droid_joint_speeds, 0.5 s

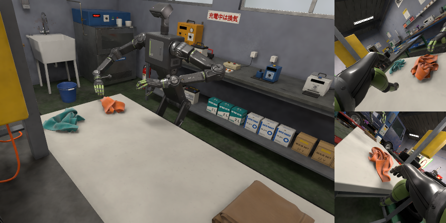R joints 33 56 -61 78 151 -42 -105, 467 -216 828, 21 49 -85, 35 77 53, 93, tips 15 -7 124, 21 101 125, 4 101 125, -13 101 122, -28 99 105. L joints -31 76 4 131 25 0 40, 397 216 1002, 47 -44 -76, -62 45 -64, 62, tips 15 -8 124, 21 -86 125, 4 -86 125, -13 -86 122, -27 -88 110. Torso joints 474. Base. Camera 1199 1222 1549, -64 -61 -47, -72 69 8

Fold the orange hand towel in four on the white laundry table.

[-0.20, -0.20, 0.26, -0.24, -0.05, -0.18, -0.15, 0.03, 0.000, 0.000, 0.000, 0.000, 0.000, 0.000, 0.000, 0.000, 0.000, 0.000, 0.000, 0.000, 0.000, 0.000, 0.000, -0.02, 0.09, 0.01, -0.04, 0.02, 0.10, 0.02, 0.35, 0.000, 0.000, 0.000, 0.000, 0.000, 0.000, 0.000, 0.000, 0.000, 0.000, 0.000, 0.000, 0.000, 0.000, 0.000, 0.000, 0.000, 0.000, 0.000]
